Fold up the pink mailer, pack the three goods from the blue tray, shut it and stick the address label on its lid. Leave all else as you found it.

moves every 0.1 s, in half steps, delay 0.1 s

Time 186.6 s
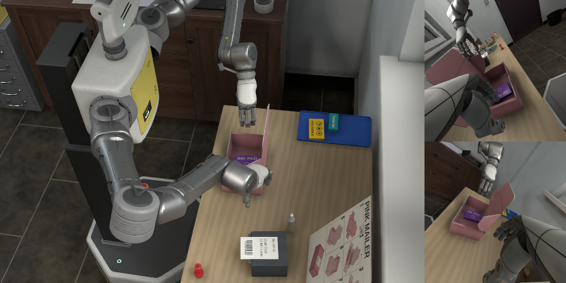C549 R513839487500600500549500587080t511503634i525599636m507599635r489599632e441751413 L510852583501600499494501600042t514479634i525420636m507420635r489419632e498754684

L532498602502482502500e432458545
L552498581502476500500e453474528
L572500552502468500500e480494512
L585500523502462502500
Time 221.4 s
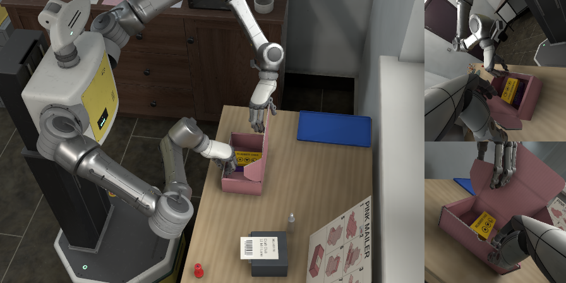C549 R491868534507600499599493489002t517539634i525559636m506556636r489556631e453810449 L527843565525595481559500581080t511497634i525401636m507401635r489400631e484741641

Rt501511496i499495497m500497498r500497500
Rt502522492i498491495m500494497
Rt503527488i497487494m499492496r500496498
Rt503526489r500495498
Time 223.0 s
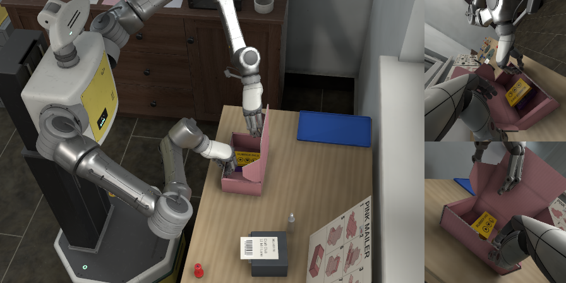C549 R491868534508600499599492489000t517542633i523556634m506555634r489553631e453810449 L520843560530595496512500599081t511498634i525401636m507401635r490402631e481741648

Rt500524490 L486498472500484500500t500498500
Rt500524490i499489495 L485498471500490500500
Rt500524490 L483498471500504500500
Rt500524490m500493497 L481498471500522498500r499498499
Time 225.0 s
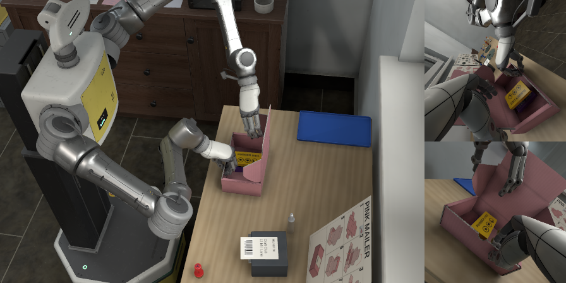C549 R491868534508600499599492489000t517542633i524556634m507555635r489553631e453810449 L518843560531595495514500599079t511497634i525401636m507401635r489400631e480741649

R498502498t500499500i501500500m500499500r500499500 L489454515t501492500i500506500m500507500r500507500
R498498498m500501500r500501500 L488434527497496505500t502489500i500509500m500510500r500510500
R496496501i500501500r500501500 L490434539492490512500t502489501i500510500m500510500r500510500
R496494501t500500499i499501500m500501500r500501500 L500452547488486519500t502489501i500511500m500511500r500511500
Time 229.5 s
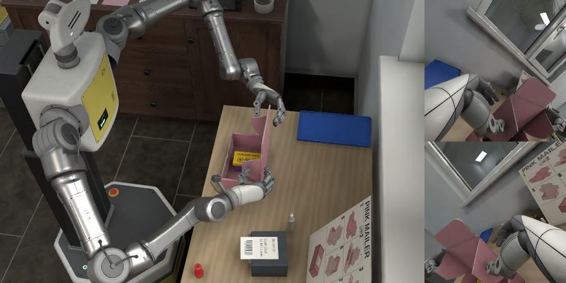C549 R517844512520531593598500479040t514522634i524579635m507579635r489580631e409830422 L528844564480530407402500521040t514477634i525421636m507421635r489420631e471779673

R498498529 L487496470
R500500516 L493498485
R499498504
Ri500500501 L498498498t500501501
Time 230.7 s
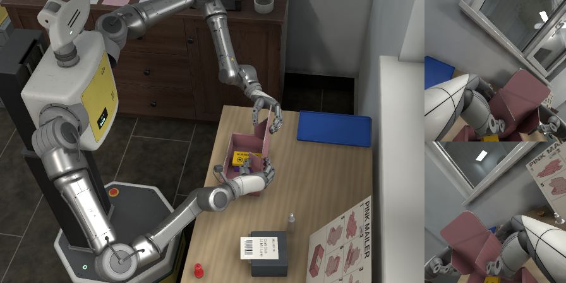C549 R519844520520531593598500479034t514521634i524571636m507572635r489573631e414833427 L527844556480531407402500521032t514478634i525430636m506429636r489429631e476778668

R507498513i500495500m500496500r500496500e516504509 L498498484m500506500r500505500
R507496511i500495500m500496500r500496500e512502510 L501496485r500505500
R506498509i500494500m500496500r500496500e510502510 L501498487t500497500i500501500m500501499r500504500
R506498507i500494499m500496500r500496500e510502508 L502498489t501489499i500505499m500501499
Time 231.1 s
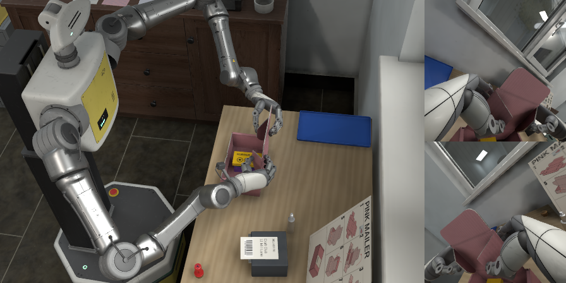C549 R521844522520531593598500479030t514521634i525566636m507567635r489568631e416833428 L528844554480531407402500521030t514479634i525430635m506435636r489435631e477777665

R505498505i500500499m500496500r500496500e510502508 L502498491t501484497i499509498m500502498
R503498505m500496500r500496500e510500506 L503498493t501488498i499506499
R503498503i500502500m500496500r500496500 L503498495t500490498i499506499m500504499r500502500
Rm500495500r500496500 Lt500492499i500506499m500505499r500503500
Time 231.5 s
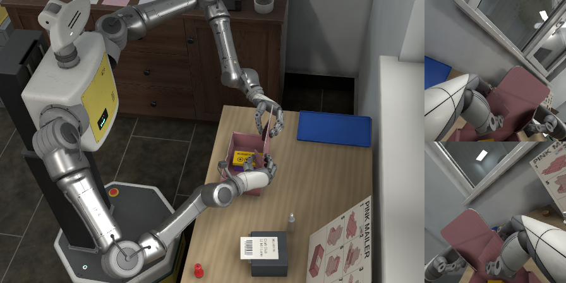C549 R522844523520531593598500479027t514521634i525564635m507563635r489564631e417834429 L529844552480531407402500521016t516468632i524436634m506436634r489437631e478777664

Rt501507500i500499500m500500499 Lt499492498i500507498r500504500
R498498500t501515498i499495498m500500499 Lt499491498i499508498m500505499r500504500
Rt502521496i499492497m499498498 Lt499491498m500504500r500504500
Rt501517496r500498499 Lt499492498m500504500
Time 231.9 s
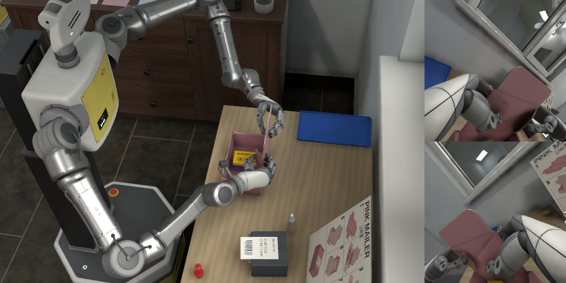C549 R523844523520531593598500479019t515527634i524562634m507562635r489561631e417834429 L529844552480531407402500521006t516463632i524441633m507441633r489441632e478778664

Rt500512497i499492498m500494498r500497499 Lt498496499i500504499r500503500
Rt499506498i499492498m500493498r500499500 Lt498495499r500503499
Rt498505499i499492498 Lt498494498i500504499
Rt498507499m500495499 Lt498492498m500503499
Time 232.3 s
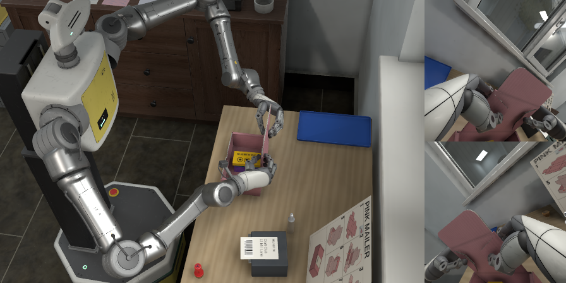C549 R523844523520531593598500479005t516536632i524558633m506558634r489558630e417834429 L529844552480531407402500521006t516464633i524442634m507442634r489443632e478778664

Rt499509498r500499500 Lt498492498i500503500
Rt500518494i499489496m500493498r500498499 Lt499485495i499507498m499505498r500503499
Rt501527489i498484493m499490496r500496499 Lt500479492i498510496m499506497r500504498e495522505
Rt501527489m499490495 Lt499479492m499507497e487538515
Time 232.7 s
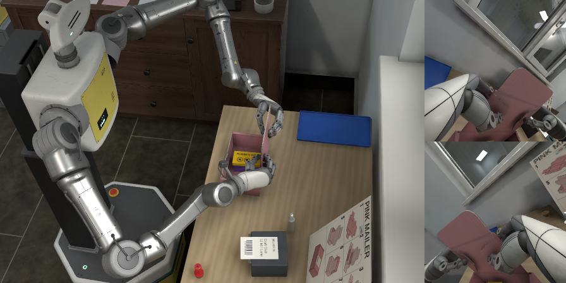C549 R523844523520531593598500479004t516536632i525556634m507556635r489558630e417833429 L529844552480531407402500521005t516464633i524443634m506443634r489443632e478778664

Rt501529487i495482492m499488494 Lt499478492i498511496m500507497e484542518
R496496501t500519494i494490496m499493497 L498498502t499486496i499507498m500504499r500502499e487534513
R493498497t500504499i499499499m499499500r500501500 L495498505t500498500i500501500m500501500r500501500e490520510
R490498492t500500499i502501500m500501500 L494498508t500501500i500499500m500499500r500499500
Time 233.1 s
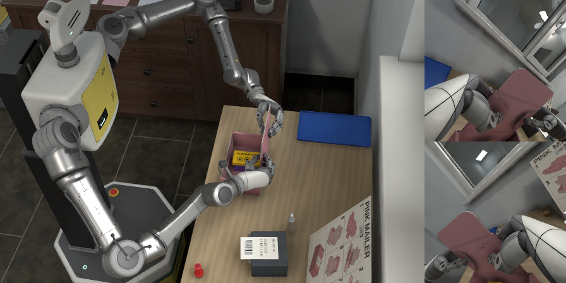C549 R523844523520531593598500479003t516536633i525555634m507555635r488556630e417833429 L529844552480530407402500521005t516464633i524443635m507443635r489443632e475784668

R489498488t500500499m500501500r500502500 L492498512
R491498486t500500499i500501499m500501499 L495498515t500500499i500499499m500499499r500499499
R488498484t500499500i500501499m500501499r500502500 L496498517t500500499i500499499m500499499
R487498480t500498500i500504499m500504499r500504500 L495498522t500503499i500496499m499496499r500496500
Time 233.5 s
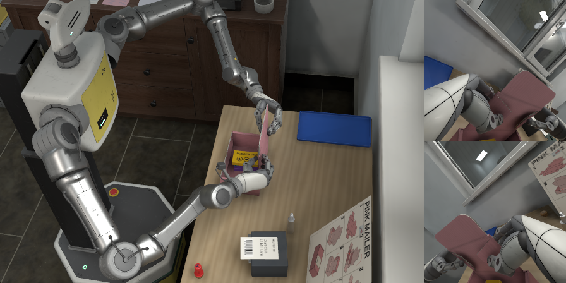C549 R521844520520531593598500479010t516532633i527558634m507559635r488559631e415833427 L528844555480531407402500521010t516467633i524441634m507441635r489441632e473785671

R487498478t499493501i500513501m500511500r500508500 L495496524t499507500i500486500m499489499r500495499
R487498470t498488501i498519501m500515500r500512500 L498496529t498512501i501480501m499482500r500482499
R485498458t497484500i499518501m500517500r500515501 L503498540t498515500i500482501m500481500r501482499
R484498448t498489500i498510501r500512501 L508500554t498513500i500492501m501490501r501485499e451550540
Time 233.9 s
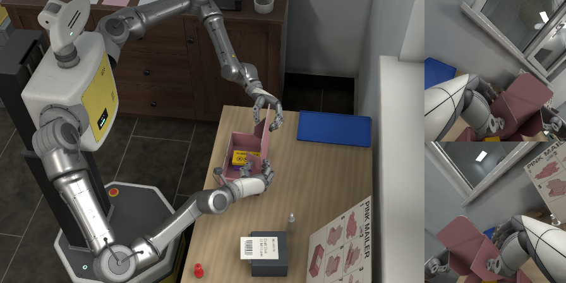C549 R518844514520531593598500479038t514520634i526576635m507574635r488572631e411830423 L528844561480531407402500521041t514479634i525422635m506423634r489425631e467789676

R485498442t500497500r500508500 L512498563t499504500r500495500e456538534
R488500445498498498500t500503501r500504500 L509494557502498498500t500497501m501501501e473504525
R496500464495492495500t501505500i499499500 L498480529509500496500t501494500r499501501e478502519
R504498481492486490500t501504500 L495464507517500494500t501495500e460550521
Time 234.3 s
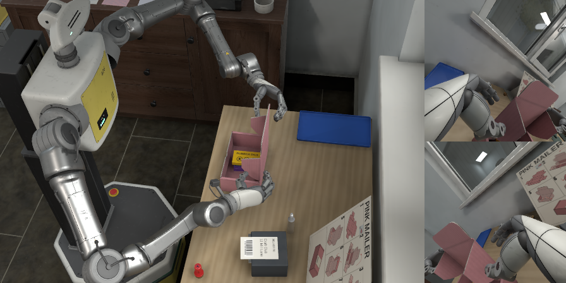C549 R516844504518532593598498481045t513518634i525580635m507580635r488580631e407823417 L530842572481534408402500521045t513482634i524421635m507420635r489419631e460792683

R506498490487482489500t501503500 L497456503523498493500t501496500r500501500e454576516
R508498492484478485500t500503500 L498448509528494490500e469550509
R510498490482474484500 L497434505534496486500e493506504
R511498485482472482500t500501500 L498430498536496486500e510476500
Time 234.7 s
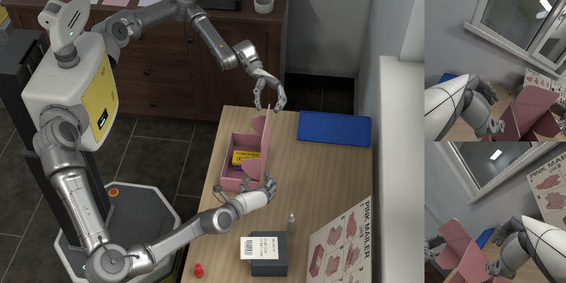C549 R518844502508540591599487497041t514522634i525579635m507580635r488580631e414812414 L530833574485554417402503519041t514478634i524421635m507420635r489420631e452802686

R511498485482472482500 L497434497536496486500
R512498489480472482500 L496436491538496485500
R512500491480472484500 L496438482538498485500
R513500493480470484500 L498442472538498487500
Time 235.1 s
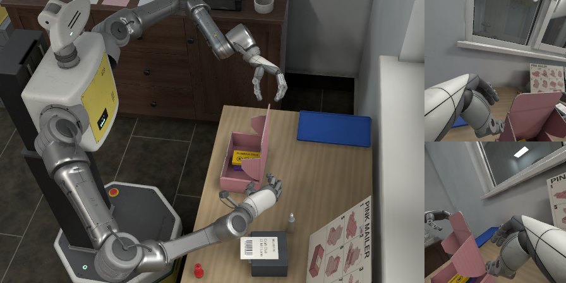C549 R520845499496552585595475520041t514522634i525579635m507580635r488580631e424801415 L530821573494575434402508517041t514478634i524421635m507420635r489420631e457793684

R511502495482470482500 L498448464536498488500
R512502499482472482500 L498450453536498488500
R513504501482472482500 L498454445538496487500
R513502503480472482500 L498456437538496487500
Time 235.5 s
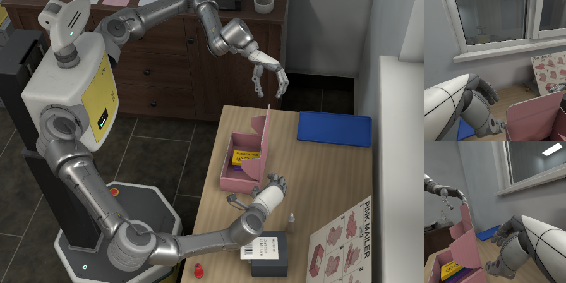C549 R523846498487564576585468542041t514522634i525579635m507580635r488580631e433795420 L531812565503590456402512518041t514478634i524421635m507420635r489420631e470786673

R512504508480472482500 L497462433538496487500
R512506510482472482500 L493470424538498487500e574460391
R513508511482472482500 L486480411538498487500
R513508513480472482500 L479494398536498486500
